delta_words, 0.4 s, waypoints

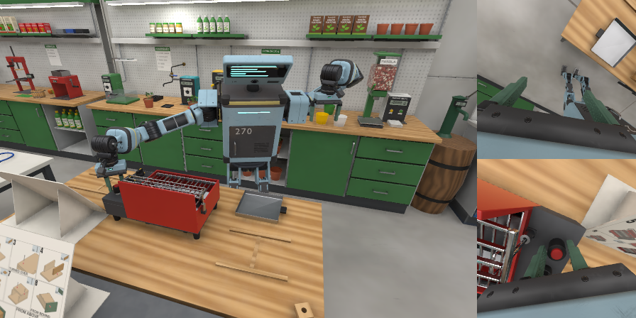R -526 595 873, 0 100 1, -94 0 -33, 40. L 408 357 1111, 0 100 0, -100 0 -7, 110. Base. Camera 1615, 0 46 89, 100 0 0

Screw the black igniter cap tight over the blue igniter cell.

R up 1 ccw 55 L right 0 B500499500
